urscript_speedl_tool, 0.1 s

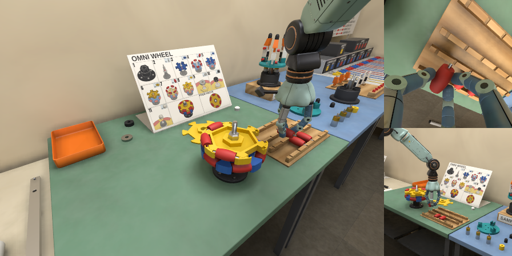R 283 291 475, 9 100 3, 77 -8 64, 21, tips 0 -30 148, 11 7 148, -11 7 147. Base. Camera 376, -1 51 86, 100 2 0

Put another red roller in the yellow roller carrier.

speedl(in_tool([0.150, -0.167, -0.121, 0.84, -0.10, -0.62]), a=5)
rq_move(244)
set_thumb([0.000, 0.000, 0.000])
set_index([0.000, 0.000, 0.000])
set_middle([0.000, 0.000, 0.000])
set_base([0.000, 0.000, 0.00])
